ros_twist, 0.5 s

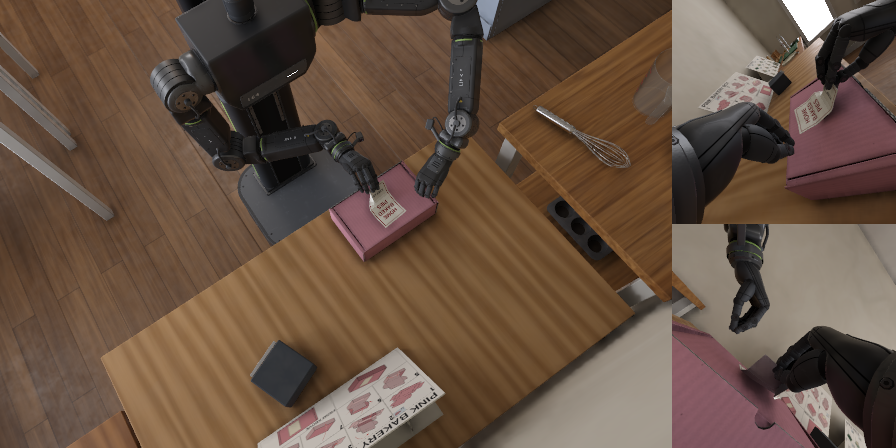R 437 87 894, 85 -4 -52, 53 9 85, 0, tips 12 37 103, 18 42 105, 3 44 105, -10 37 101, -22 39 91. L 518 181 901, 8 -23 -97, -31 92 -25, 0, tips 12 -37 104, 18 -45 105, 3 -42 105, -11 -42 102, -23 -44 92. Base. Camera 931 -237 2122, -35 14 -93, 55 83 -9

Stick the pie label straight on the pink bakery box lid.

right_twist: {linear: {x: 0.000, y: -0.002, z: 0.001}, angular: {x: 0.00, y: 0.00, z: 0.00}}
right_gripper: {position: 0.000}
right_thumb: {thumb_x: 0.000, thumb_y: 0.000, thumb_z: 0.000}
right_index: {index_x: 0.000, index_y: 0.000, index_z: 0.000}
right_middle: {middle_x: 0.000, middle_y: 0.000, middle_z: 0.000}
right_ring: {ring_x: 0.000, ring_y: 0.000, ring_z: 0.000}
right_little: {little_x: 0.000, little_y: 0.000, little_z: 0.000}
left_twist: {linear: {x: 0.000, y: -0.002, z: 0.000}, angular: {x: 0.00, y: 0.00, z: 0.00}}
left_gripper: {position: 0.000}
left_thumb: {thumb_x: 0.000, thumb_y: 0.000, thumb_z: 0.000}
left_index: {index_x: 0.000, index_y: 0.000, index_z: 0.000}
left_middle: {middle_x: 0.000, middle_y: 0.000, middle_z: 0.000}
left_ring: {ring_x: 0.000, ring_y: 0.000, ring_z: 0.000}
left_little: {little_x: 0.000, little_y: 0.000, little_z: 0.000}
cmd_vel: {linear: {x: 0.000, y: 0.000}, angular: {z: 0.000}}
